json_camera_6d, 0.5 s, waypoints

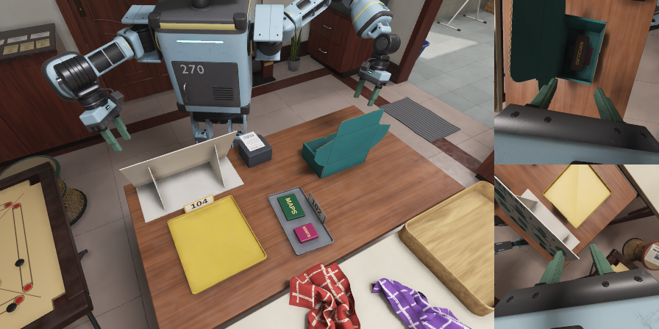R -367 -67 802, 27 76 59, -9 63 -77, 50. L 468 -264 1103, -16 81 57, -38 -58 72, 70. Base. Camera 916, -2 -69 -73
{"right": {"position": [-0.367, -0.067, 0.802], "rotation": [0.959, -0.150, -0.239, -0.092, 0.634, -0.768], "gripper": 0.050}, "left": {"position": [0.468, -0.264, 1.103], "rotation": [-0.912, 0.104, -0.398, -0.380, -0.580, 0.720], "gripper": 0.070}, "base": [0.000, 0.000, 0.000]}

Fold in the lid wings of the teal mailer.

{"right": {"position": [-0.367, -0.067, 0.801], "rotation": [0.959, -0.150, -0.240, -0.092, 0.634, -0.768], "gripper": 0.050}, "left": {"position": [0.423, -0.231, 1.074], "rotation": [-0.925, 0.073, -0.374, -0.342, -0.588, 0.732], "gripper": 0.070}, "base": [-0.018, 0.033, 0.040]}
